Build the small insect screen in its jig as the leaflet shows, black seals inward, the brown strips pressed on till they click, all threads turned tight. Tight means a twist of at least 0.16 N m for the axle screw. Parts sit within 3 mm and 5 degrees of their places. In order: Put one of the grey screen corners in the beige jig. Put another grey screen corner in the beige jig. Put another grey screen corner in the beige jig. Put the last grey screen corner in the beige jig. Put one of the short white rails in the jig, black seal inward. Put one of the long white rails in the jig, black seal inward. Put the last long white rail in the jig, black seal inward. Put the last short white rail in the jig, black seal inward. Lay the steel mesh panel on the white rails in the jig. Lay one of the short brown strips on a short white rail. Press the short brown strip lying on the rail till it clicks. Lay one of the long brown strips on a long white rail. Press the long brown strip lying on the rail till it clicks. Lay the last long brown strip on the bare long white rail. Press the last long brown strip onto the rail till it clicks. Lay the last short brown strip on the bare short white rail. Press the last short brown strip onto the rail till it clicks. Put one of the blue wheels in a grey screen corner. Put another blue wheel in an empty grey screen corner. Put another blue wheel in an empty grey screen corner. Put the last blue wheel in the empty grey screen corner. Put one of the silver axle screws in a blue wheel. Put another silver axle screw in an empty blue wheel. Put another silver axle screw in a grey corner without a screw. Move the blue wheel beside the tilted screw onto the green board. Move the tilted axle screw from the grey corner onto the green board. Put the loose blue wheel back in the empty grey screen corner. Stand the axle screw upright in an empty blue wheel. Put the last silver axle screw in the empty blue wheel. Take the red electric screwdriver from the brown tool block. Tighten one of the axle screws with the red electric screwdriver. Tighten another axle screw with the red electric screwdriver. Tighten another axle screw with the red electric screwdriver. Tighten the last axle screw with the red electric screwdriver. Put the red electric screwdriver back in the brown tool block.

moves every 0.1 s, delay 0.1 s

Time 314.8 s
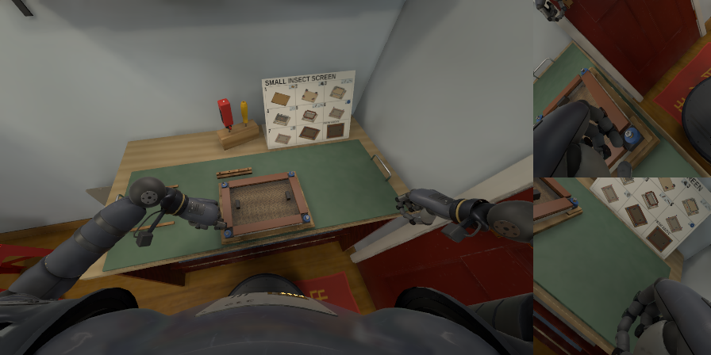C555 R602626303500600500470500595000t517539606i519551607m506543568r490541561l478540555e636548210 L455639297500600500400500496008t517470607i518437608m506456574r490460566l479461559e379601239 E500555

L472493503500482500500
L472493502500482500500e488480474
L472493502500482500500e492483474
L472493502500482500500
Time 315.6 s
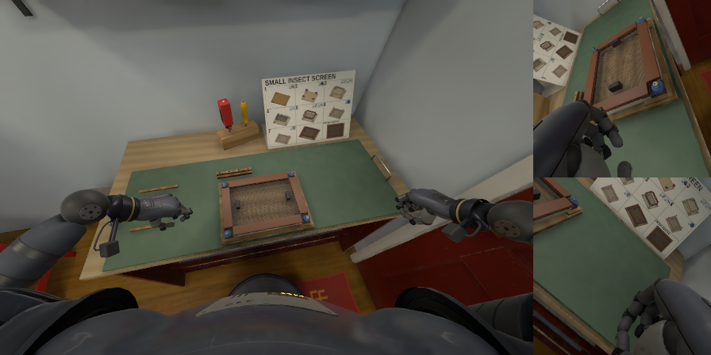C555 R602626303500600500470500595000t517539606i519551607m506543568r490541561l478540555e636548210 L430633299500600500418500443008t517470607i518437608m506456574r490460566l479461559e374589216 E500555

L472493503500482500500
L473493503500482501500
L473493502499482501500
L472493502499482501500
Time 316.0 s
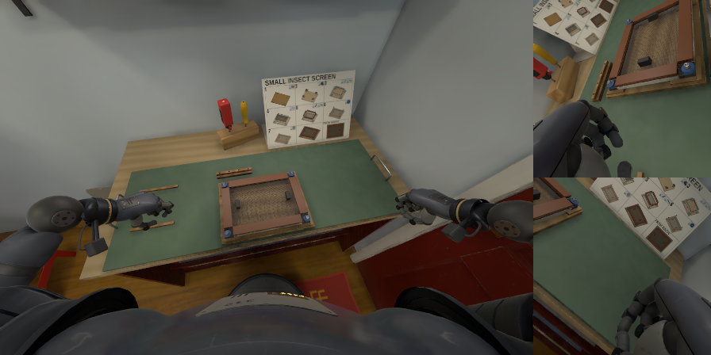C555 R602626303500600500470500595000t517539606i519551607m506543568r490541561l478540555e636548210 L417630300501600500436500423008t517470607i518437608m506456574r490460566l479461559e379592207 E500555

L472494503500482500500
L472494503500482500500
L472493502500482501500
L476493502500484501500e503501494
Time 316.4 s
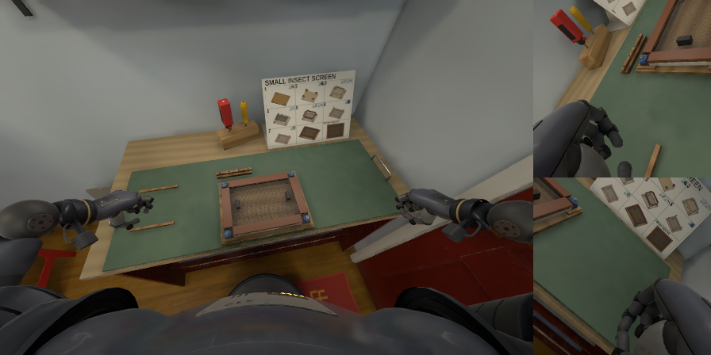C555 R602626303500600500470500595000t517539606i519551607m506543568r490541561l478540555e636548210 L405627301501600500460500408008t517470607i518437608m506456574r490460566l479461559e382594203 E500555

L487497501500491500500
hold
L500500500
hold
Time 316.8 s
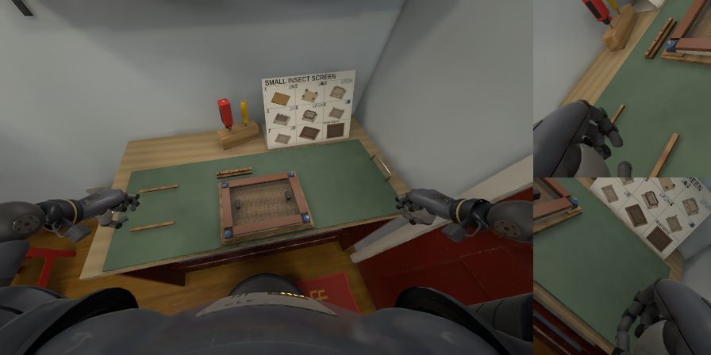C555 R602625303500600500470500595000t517539606i519551607m506543568r490541561l478540555e636548210 L400625302501600500471500404008t517470607i518437608m506456574r490460566l479461559e383594202 E500555

B500500502
B500500510
B500500523
R499500501 L499500500 B500500538
L499500499 B500500551
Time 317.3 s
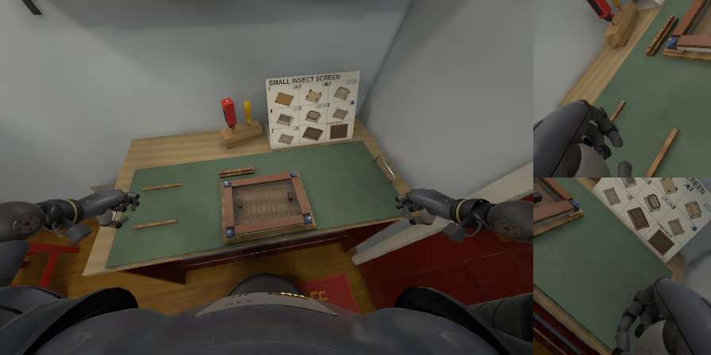C555 R602625303500600500470500595000t517539606i519551607m506543568r490541561l478540555e636548213 L400625302500600500471500404008t517470607i518437608m506456574r490460566l479461559e383594200 E500555

L499500499 B500500560
B500500567
R499500500 B500500571
B500500572
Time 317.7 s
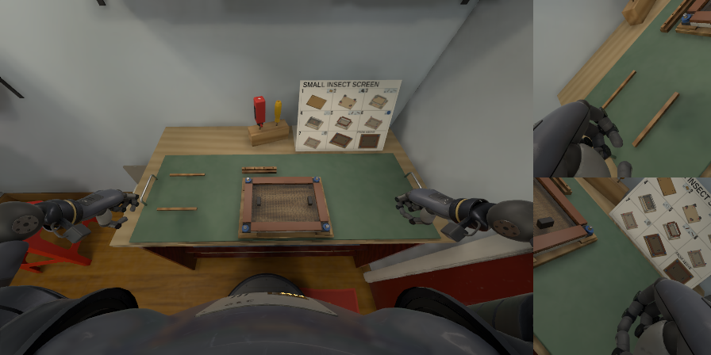C555 R602626303500600500470500595000t517539606i519551607m506543568r490541561l478540555e636548214 L400625301500600500471500404008t517470607i518437608m506456574r490460566l479461559e383594199 E500555

B500500570
B500500565
B500500558
B500500547
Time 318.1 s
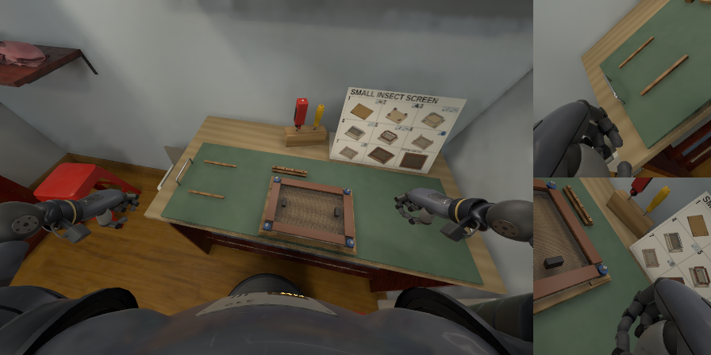C555 R602626303500600500470500595000t517539606i519551607m506543568r490541561l478540555e636548213 L400625301501600500471500404008t517470607i518437608m506456574r490460566l479461559e383594200 E500555

R501500500 B500500534
B500500520
R501500499 L501500501
hold
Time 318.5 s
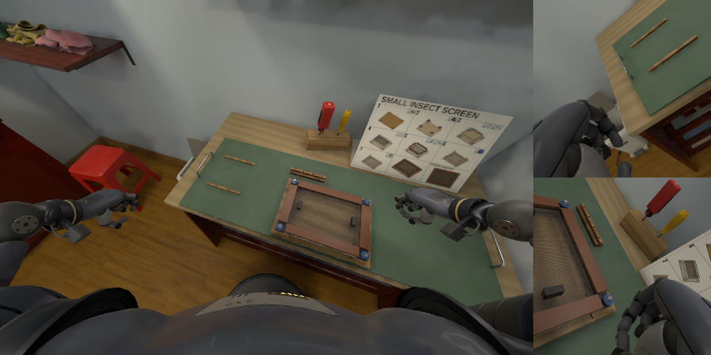C555 R602625303500600500470500595000t517539606i519551607m506543568r490541561l478540555e636548211 L400625302501600500471500404008t517470607i518437608m506456574r490460566l479461559e383594202 E500555

hold
hold
hold
Ri500499500
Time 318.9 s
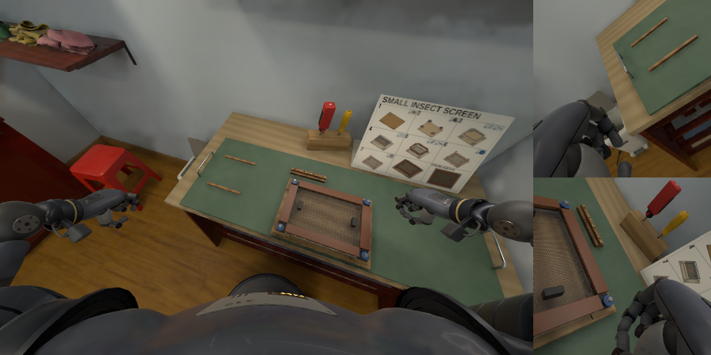C555 R602626303500600500470500595000t517539606i519551608m506543568r490541561l478540555e636548210 L400625302500600500471500404008t517470607i518437608m506456574r490460566l479461559e383594202 E500555

Rt501496506i499506508m500501504r500499502l501500500
Rt500480516i497524517m499502525r500495515l502496508
Rt497461518i499542517m498531551r498513548l502498531
Rt497457510i500540508m498555549r495549558l497524550
Rt500468501i502527499m499552528r497569541l491562539
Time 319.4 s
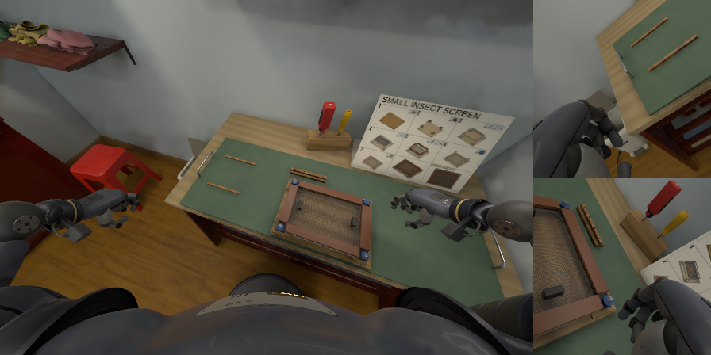C555 R602626303500600500470500595061t515504625i517592627m504569619r488552609l480539588e636548210 L400625302500600500471500404008t517470607i518437608m506456574r490460566l479461559e383594202 E500555

Rt500485498i504511498m500530506l491558518
Rt500494499i503506499m500514500l497538498
Ri502503499m500510500r501507498l500515494
R499499502t499507501i501496501m500496500r501499499l501495502
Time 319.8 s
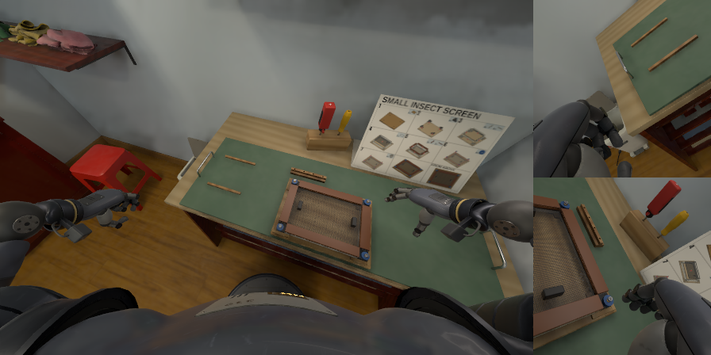C555 R602626303500600500470500595096t515488623i521604625m504604625r487605622l472600605e636548210 L400625302500600500471500404008t517470607i518437608m506456574r490460566l479461559e383594202 E500555

R490494514500502500500t500516501i500486501m500488500r500490499l501490504
R479488528500503500500t500515501i500486501r500488500l500495502
R472484537500504500500t500510500i500489500r500488500l500498501
R469482541500505500500i500497500m500495500r500495500l499501500
